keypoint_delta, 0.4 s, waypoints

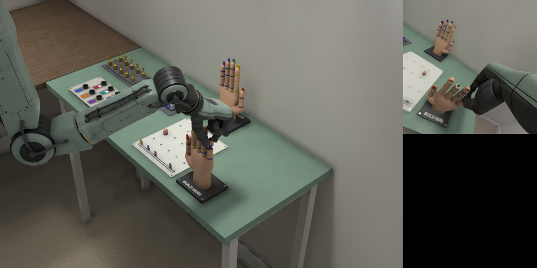R 25 878 1135, 2 100 2, 81 -3 58, 1, tips 19 42 148, 21 72 150, 9 54 75, -13 51 68. Base. Camera 1066, 0 60 80, 100 0 0

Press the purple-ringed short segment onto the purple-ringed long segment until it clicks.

R498502502505500497498501492t502513496i502488496m500500500r500500500 B500500500
